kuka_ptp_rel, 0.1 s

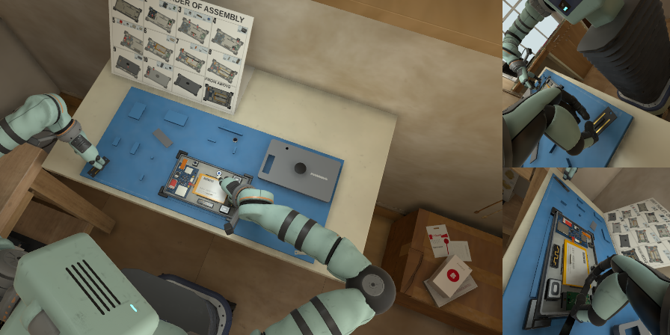R joints 93 66 -84 123 83 -51 45, 462 -76 31, 3 -1 -100, 56 83 1, 11, tips 14 23 91, 14 55 92, 6 37 53. L joints 38 80 -23 105 151 -102 -44, 409 312 28, 0 0 -100, 27 96 0, 0, tips 15 -31 90, 16 -49 92, 5 -36 63. Torso joints 195. Base. Camera 197 -206 996, 35 10 -93, 36 -93 3

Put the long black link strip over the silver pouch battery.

R: PTP_REL {A1 0.26, A2 -1.01, A3 -0.03, A4 -1.11, A5 2.06, A6 0.44, A7 -4.01}
R: GRIP(0.0)
L: GRIP(0.3)
